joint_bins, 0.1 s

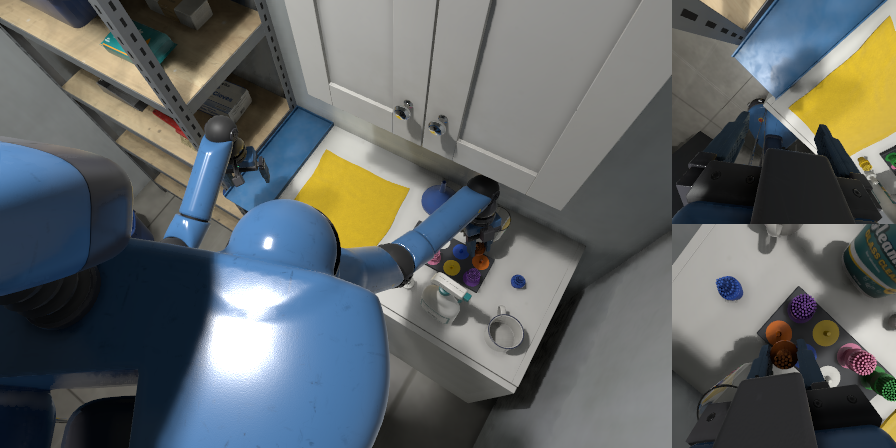R joints 51 24 61 -17 -94 113, 316 -614 75, -33 -6 -94, -28 96 3, 36. L joints -24 26 85 0 -111 24, 537 12 210, 0 0 -100, 0 -100 0, 94. Torso joints 824. Base. Camera -108 -325 1246, 42 8 -91, -5 -99 -11

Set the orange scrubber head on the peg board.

130 129 124 125 129 134 71 128 128 128 128 128 128 255 128 128 128 128
